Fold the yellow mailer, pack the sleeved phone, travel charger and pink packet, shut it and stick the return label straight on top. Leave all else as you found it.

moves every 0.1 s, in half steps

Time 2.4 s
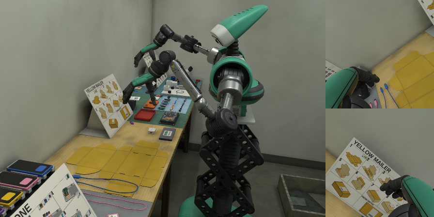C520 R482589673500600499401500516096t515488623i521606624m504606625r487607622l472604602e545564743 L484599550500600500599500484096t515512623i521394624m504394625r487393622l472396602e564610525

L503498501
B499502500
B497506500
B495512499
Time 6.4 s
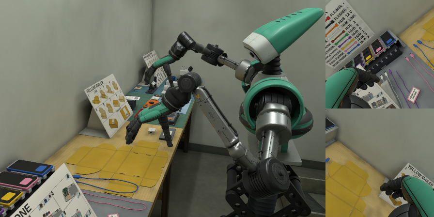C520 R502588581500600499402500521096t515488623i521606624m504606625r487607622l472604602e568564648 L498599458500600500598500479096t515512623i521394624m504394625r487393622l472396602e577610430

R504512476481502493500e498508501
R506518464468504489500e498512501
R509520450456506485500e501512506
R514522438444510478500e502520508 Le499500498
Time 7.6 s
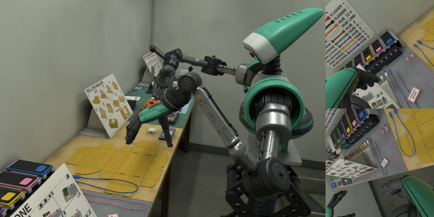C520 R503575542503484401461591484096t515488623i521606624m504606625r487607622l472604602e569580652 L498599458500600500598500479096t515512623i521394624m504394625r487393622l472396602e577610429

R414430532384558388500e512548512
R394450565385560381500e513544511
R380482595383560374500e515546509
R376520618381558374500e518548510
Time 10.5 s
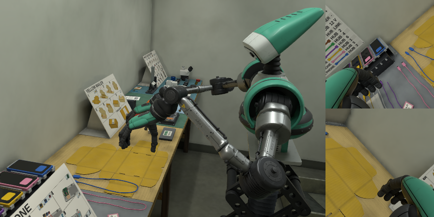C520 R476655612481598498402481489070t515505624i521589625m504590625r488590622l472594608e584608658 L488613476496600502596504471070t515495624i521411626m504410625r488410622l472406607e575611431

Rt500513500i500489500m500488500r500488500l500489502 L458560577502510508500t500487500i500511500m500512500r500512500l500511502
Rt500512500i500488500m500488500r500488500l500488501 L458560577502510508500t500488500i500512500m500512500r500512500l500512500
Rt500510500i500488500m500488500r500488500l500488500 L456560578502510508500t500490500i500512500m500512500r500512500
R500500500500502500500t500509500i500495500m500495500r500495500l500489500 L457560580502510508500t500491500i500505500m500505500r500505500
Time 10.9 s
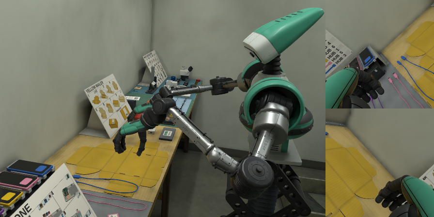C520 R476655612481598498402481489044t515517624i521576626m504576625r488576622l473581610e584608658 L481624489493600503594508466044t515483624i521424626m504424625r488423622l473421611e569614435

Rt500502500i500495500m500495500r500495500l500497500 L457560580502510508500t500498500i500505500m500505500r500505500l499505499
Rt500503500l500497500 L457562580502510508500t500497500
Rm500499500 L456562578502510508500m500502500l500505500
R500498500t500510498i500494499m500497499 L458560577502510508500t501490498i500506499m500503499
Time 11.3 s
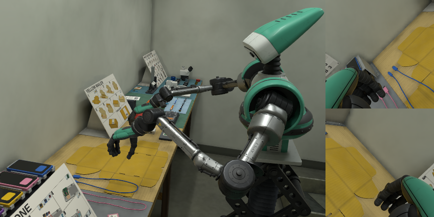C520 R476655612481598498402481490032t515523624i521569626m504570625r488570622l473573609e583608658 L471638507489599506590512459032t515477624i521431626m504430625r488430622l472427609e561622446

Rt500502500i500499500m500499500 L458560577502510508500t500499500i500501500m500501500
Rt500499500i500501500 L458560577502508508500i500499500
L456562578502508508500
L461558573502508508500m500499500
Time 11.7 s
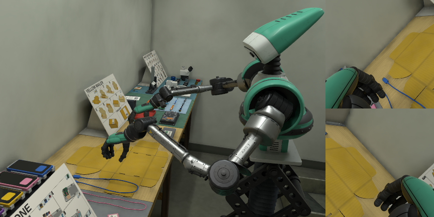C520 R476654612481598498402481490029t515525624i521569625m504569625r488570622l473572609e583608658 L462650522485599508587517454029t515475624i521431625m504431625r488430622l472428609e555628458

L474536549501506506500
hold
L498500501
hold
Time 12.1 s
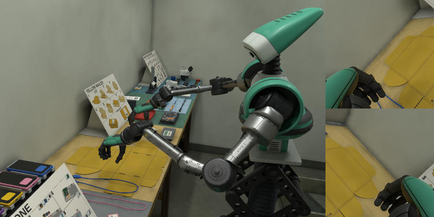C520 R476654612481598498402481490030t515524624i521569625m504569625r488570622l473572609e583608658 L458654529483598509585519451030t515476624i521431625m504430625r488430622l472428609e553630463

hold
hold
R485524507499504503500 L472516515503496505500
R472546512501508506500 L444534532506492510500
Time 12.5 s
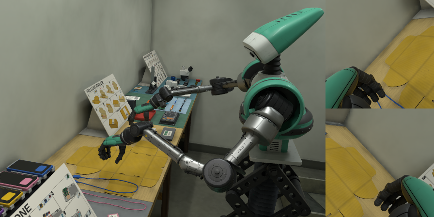C520 R475656613480598498402480491030t515524624i521569625m504569625r488570622l473572609e583609657 L457655529482598510586521452030t515476624i521431625m504430625r488430622l472428609e553631464

R466560516501512506500 L430544543506490513500
R464558517500512507500 L428542544506488513500
R464556517500512507500 L430542543507488515500
R469554514500512507500e482522471 L433542541507488515500
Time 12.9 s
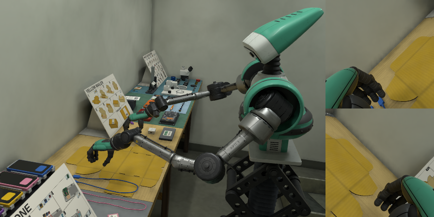C520 R468668616477597500403477498030t515524624i521569625m504569625r488570622l473572609e580615652 L442664538474596512587529460030t515476624i521431625m504430625r488430622l472428609e548632478

R476544510500510504500 L444546534504490514500
R485534507500506504500 L458548528504494510500
R493528504 L477546516
R498526501 L491538508
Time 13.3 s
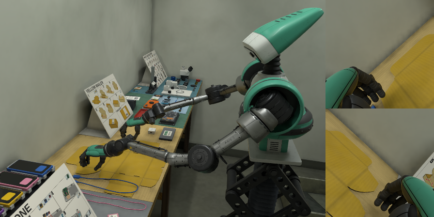C520 R464675618474597501403474503030t515524624i521569625m504569625r488570622l473572609e578618647 L433673543468594513587535465030t515476624i521431625m504430625r488430622l472428609e544630490

R500522500 L498532501
R500520500 L501526502
R500514500 L500518500
L500506500
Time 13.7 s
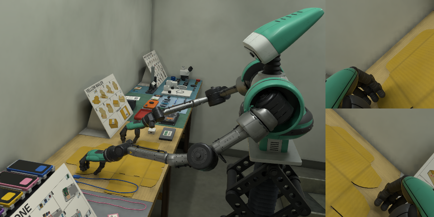C520 R464680618474597501404474503030t515524624i521569625m504569625r488570622l473572609e578620646 L432679544467593514587536465030t515475624i521431625m504430625r488430622l472428609e544630492

hold
hold
R498504501
R500508500
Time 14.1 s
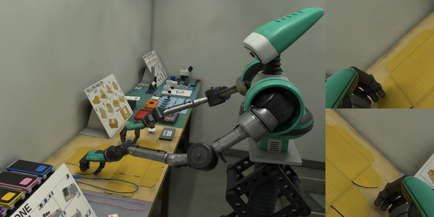C520 R464680618474596501404474503030t515524624i521569625m504569625r488570622l473572609e578620646 L432679544467593514587536465029t515475624i521431625m504430625r488430622l472428609e544630492

R500508500
Lt500502500
hold
Rt500499501
Lt500503501
R502506499 L501504506
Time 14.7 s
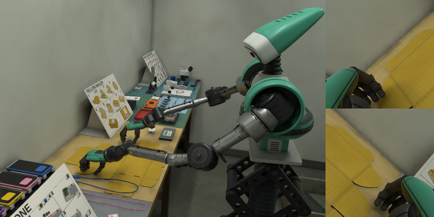C520 R464680618474596501404474503029t515525624i521569625m504569625r488570622l473572609e578620646 L432679544467593514587536465029t515475624i521431625m504430625r488430622l472428609e544630492

R504504495 L506504513
R511504491 L513504520t500503501
R519502489t501497501 L522504521
R531502490 L535504516t502504501
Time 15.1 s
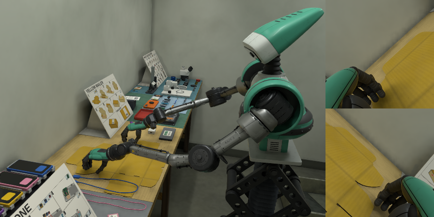C520 R466680617474596501404474503028t514526624i521569625m504569625r488570622l473572609e579621646 L434679547467593513587536465029t513474624i521431625m504430625r488430622l472428609e546632492

R545502493t501496500 L551506506
R555502494t501496500 L561504500t502505501
R561502496t501495500 L564504498t502506500
R562502497 L564504498
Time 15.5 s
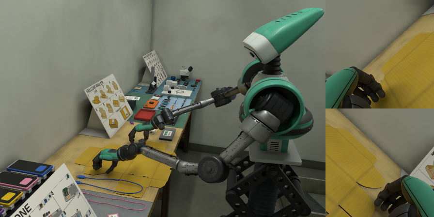C520 R477680615473596501404473503030t516524624i521569625m504569625r488570622l473572609e587622652 L447679547466593514587536465029t515474624i521431625m504430625r488430622l472428609e554639487

R561502500e542494530 L564504498t501506500
R561502500e539492530 L564504498t501506501
R562504497t499497501 L564504498
R561504496499500498500 L563504496
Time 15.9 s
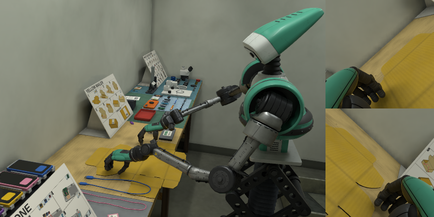C520 R489680615473596501404473503030t516525624i521569625m504569625r488570622l473572609e596621658 L459679547466593513587536465030t516475624i521431625m504430625r488430622l472428609e564645482

R562502495t499498501 L564504494
R549502496 L551504495t500506501
R527502498 L527504498
Rt500497500
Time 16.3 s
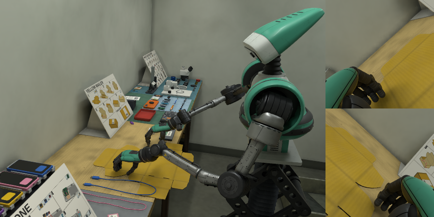C520 R497680615473596501404473503030t515524625i521569625m504569625r488570622l473572609e602620661 L467679546466593513587536465031t516476624i521431625m504430625r488430622l472428609e571648479

hold
L502504499
Lt499504501
hold
R501500502t500495500i500503500m500503500r500503500l500502500 L499500498t499508500i500497500m500497500r500497500l500497500
R498482504t500488500i500508500m500509500r500509500l500508500 L496476498498502501500t499514500i500491500m500491500r500491500l500492500
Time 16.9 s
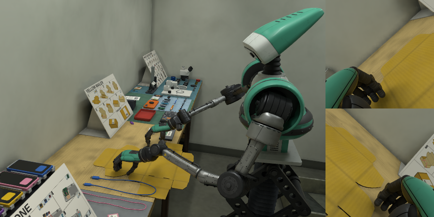C520 R497680615474597501404474503031t515524624i521570625m504570625r488570622l473572609e602620661 L467679546467593513587536465032t515477625i521430625m504430625r488430622l472427609e571648478

R495464508t500481499i500513500m500514500r500512500l500513500 L491450494497506502500t499522499i500486500m500486500r500487500l501489500e478484479
R492452510497500499500t500481499i500516500m500517500r500514500l500514500 L482434490490516506500t500520499i500483500m500484500r500483500l500484499
R493452511493502500500t500487500i500516500m500515500r500515500l500512499 L477440486485524509500t500514499i500483500m500483500r500483500l500484498
R493452511487504498500r500511500 L473448483481530511500t500511500i500483500m500483500r500484499l499484496
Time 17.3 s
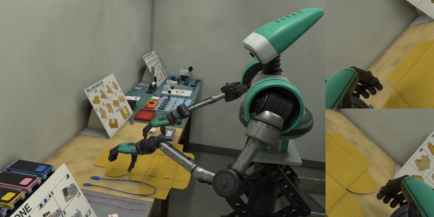C520 R496672616474597499403474504070t515503624i521587626m504588626r488586622l472589609e602616663 L464668545464593510581536455074t515500624i521411626m504412625r488411622l472409608e565643473

R489450513483506499500l500505498 L475458482481530511500t500510500i500485499m500484500r500484500l500488495
R489454513483506499500 L474460481481530511500r500489500
R489458513483506499500t500501500 L475462482481530511500
R491458512482506497500 L475462482481532511500
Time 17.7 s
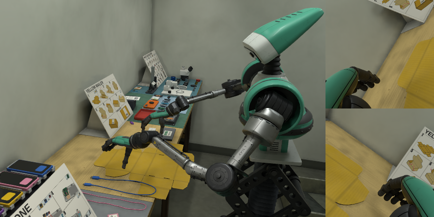C520 R494663619475596489404476511077t515501624i521592626m504592625r487592622l473591608e603612665 L459659541458591506566535434096t515510624i521396625m504396625r487396622l472398603e557634465

R491460512480506498500e500474512 L476464484483532510500
R491458512480506498500 L475462482483530510500
R491460512482506497500 L475462482481530511500
R491460512482506497500 L475462482481530511500
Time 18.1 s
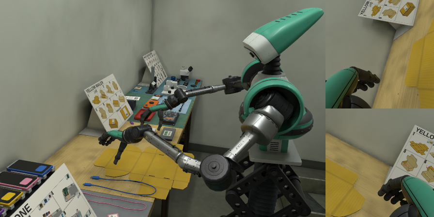C520 R492655621476594477404480518076t515501624i521593626m504592625r487592622l473591608e603608667 L454652538452588504547529417096t515510624i521396625m504396625r487395622l472397603e550625460

R489460513481506500500 L475462482481530511500
R491460512480506498500 L476462484481530511500
R491460512482506497500 L475462482481530511500
R491458512482506497500 L476464484481530511500
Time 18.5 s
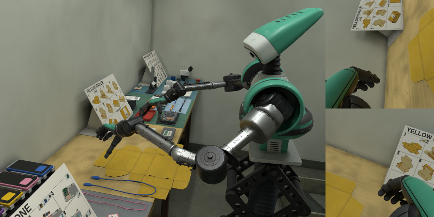C520 R490646623476591466404484525076t515501624i521593626m504592625r487592622l473591608e604605669 L449644534446584503526520406096t515510624i521396625m504396625r487395622l472397603e545618459

R491460512483506499500 L475462482481530511500
R491460512481506500500 L477462481481532511500
R491460512480506498500 L477462481481532511500
R491460512480506498500 L476462484481530511500
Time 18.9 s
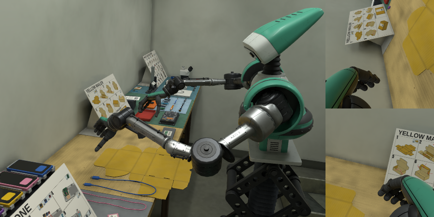C520 R489639625475587456405488530076t515501624i521593626m504592625r487592622l473591608e604603669 L445637531440580504506510401096t515510624i521396625m504396625r487395622l472397603e541612460

R493462511483506499500 L477464486483528510500
R495478508490504499500 L485476491488518507500
R499490503
hold
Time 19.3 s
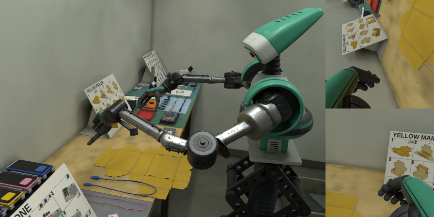C520 R488633626475582449406492534076t515501624i521593626m504592625r487592622l473591608e604602670 L441632529436577506490500401096t515510624i521396625m504396625r487395622l472397603e538609463

hold
R500500500
R500504500 L500504500
R500516500e499522498 L500516500e500522504
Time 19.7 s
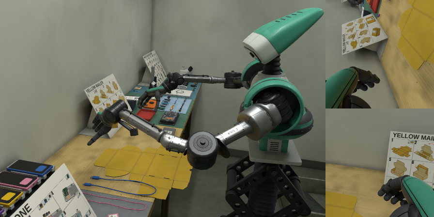C520 R488633626475582449406492534076t515501624i521593626m504592625r487592622l473591608e604602670 L441632529436577506490500400096t515510624i521396625m504396625r487395622l472397603e538609463

R500530500499500498500e498544497 L500530500e497544507
R499546498e496562498 L500548500499500498500e497562507
R497554499e496566498 L497554499e496566505
R497556499e497566499 L498558501e497566502
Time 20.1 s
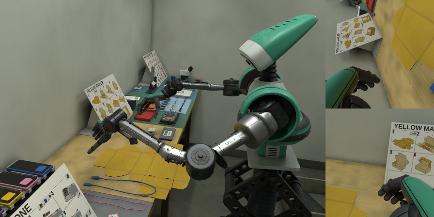C520 R487644626475582449406493534076t515501624i521593626m504592625r487592622l473591608e603613669 L441642529437577506490500400096t515510624i521396625m504396625r487395622l472397603e538620464

R500550500e498562501 L500550500e496562500
R502544499e497556502 L502542499e494558499
R502542499e498554504 L500540500e494556499
R500544500e497554502 L500544500e493556497
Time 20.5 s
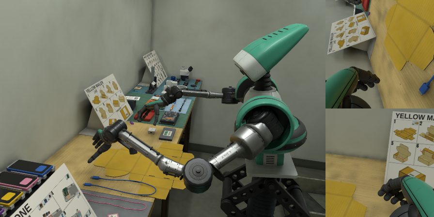C520 R487653626475582449406493534076t515501624i521593626m504592625r487592622l473591608e603625669 L440652529436577506490500400096t515510624i521396625m504396625r487395622l472397603e537632464

R498542501e495554503 L500544500e493556497
R500542500e496552505 L500542500e493556497
R502542499e496552505 L500542500e492556498
R502540499e496554505 L500540500e491556496
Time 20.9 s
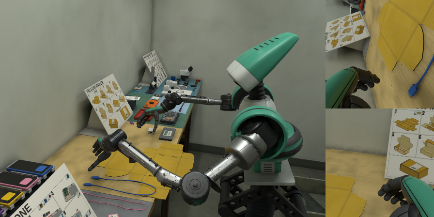C520 R487662626475582449406493534076t515501624i521593626m504592625r487592622l473591608e603635670 L440661529436577506490500400096t515510624i521396625m504396625r487395622l472397603e536644463

R500542500e495556503 L500542500e492558495
R500540500e495558503 L500538500e491558496
R500530500e496556505 L503530501e490556495
R502516499e495546503 L503514501e488544496
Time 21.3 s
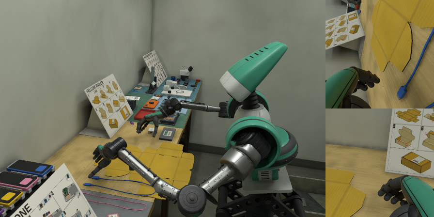C520 R487669626475582449406493534076t515501624i521593626m504592625r487592622l473591608e602647671 L441668529436577506490500400096t515510624i521396625m504396625r487395622l472397603e534655462

R502504499e498528501 L502500499e493524500
R502494499e499510498 L500492500501500502500
hold
hold
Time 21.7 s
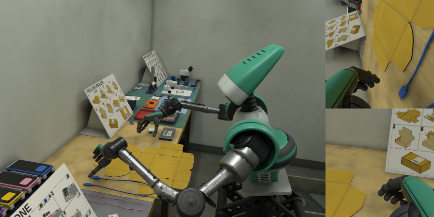C520 R488669626475582449406493534076t515501624i521593626m504592625r487592622l473591608e601650671 L441667529436576506490500400096t515510624i521396625m504396625r487395622l472397603e533658462

L500506500
hold
Lm500502500
Lt500501500i498499500m500517498r500510501l500502501
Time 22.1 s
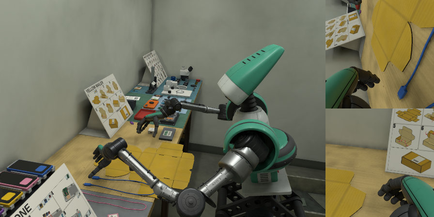C520 R488669626475582449406493534076t515501624i521593626m504592625r487592622l473591608e601651671 L441668529436576506490500400096t515510624i521396625m504397625r487396622l472397603e533658462

Li496498499m500547482r500535495l502522506
Lt501502499i495498499m502555459r502559470l505553495
Li496499499m502539454r502551450l507560468
Lm502515468r503527452l505538452
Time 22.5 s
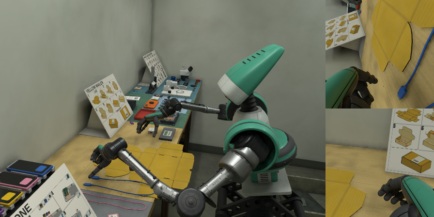C520 R487669626475582449406493534076t515501624i521593626m504592625r487592622l473591608e601651671 L441668529436576506490500400072t515512623i516395624m506455582r490458584l478458587e533658462

Lt500501500i499500500l501511464
Lm500501496l500499484
Lm500500498
Lr500500498
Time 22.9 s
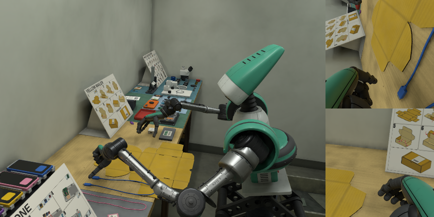C520 R488669626475582449406493534076t515501624i521593626m504592625r487592622l473591608e601651671 L441668529436576506490500400072t515513623i515394624m506456575r490460567l479461561e533658462

L498508501t500496501i500504501l500500498
L492526502t500495501i500505501r500500499
L488542503i500504501
L488546503499502498500t500494501i500506501
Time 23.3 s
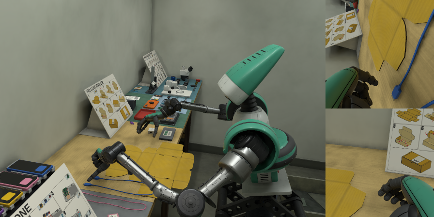C520 R488669626475582449406493534076t515501624i521593626m504592625r487592622l473591608e601651671 L439674529436577506490500400065t515507624i515399625m506456574r490460566l478461560e534660463

L489540502t500492502i500509502m500500499
L494530501t500498500i500503500m500501500
L498526501t500497501i500503501
L499524498t500489501i500510501m500500498r500500498l501500498
